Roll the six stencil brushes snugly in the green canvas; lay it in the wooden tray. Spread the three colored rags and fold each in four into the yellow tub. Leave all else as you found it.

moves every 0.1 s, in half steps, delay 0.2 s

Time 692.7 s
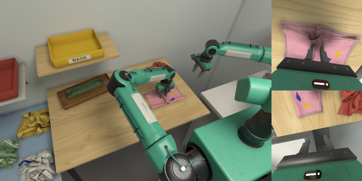C548 R602699465484599503462491592049e699645435 L550727444500600501593500536020e486636384

hold
L498504496500500500497
hold
L498502496498500500497
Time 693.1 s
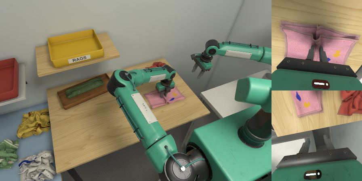C548 R602699465484599503462491592049e699645435 L550727444500600501593500536016e486637384

hold
L500504498500500500497
hold
L498504496500500500497
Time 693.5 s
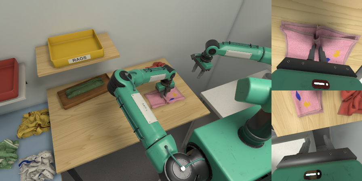C548 R602699465484599503462491592049e699645435 L550727444500600500593500536012e486637384

hold
hold
hold
hold
hold
L498502498
hold
L500504496
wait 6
L498502496
hold
hold
L500504498
hold
